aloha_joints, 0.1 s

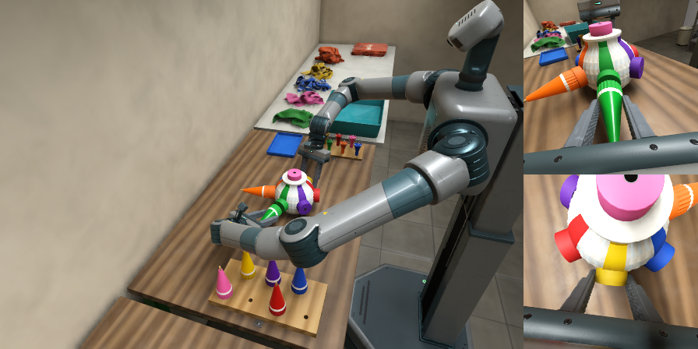R joints 70 37 -89 119 -114 73 15, 517 -79 66, 10 24 -97, 92 -38 0, 55. L joints 67 38 -94 60 -28 77 -112, 609 165 69, -32 -85 -41, -93 36 0, 45. Torso joints 754. Base. Camera 285 1012 930, 31 -75 -59, -94 -34 -5
[1.166, 0.661, -1.644, 1.040, -0.496, 1.346, -1.961, 0.35, 1.216, 0.645, -1.562, 2.069, -1.988, 1.269, 0.261, 0.43, 0.754, 0.000, 0.000, 0.000]

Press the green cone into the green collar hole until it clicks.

[1.165, 0.664, -1.643, 1.072, -0.500, 1.321, -1.947, 0.33, 1.218, 0.647, -1.560, 2.070, -1.987, 1.274, 0.269, 0.38, 0.754, 0.000, 0.000, 0.000]
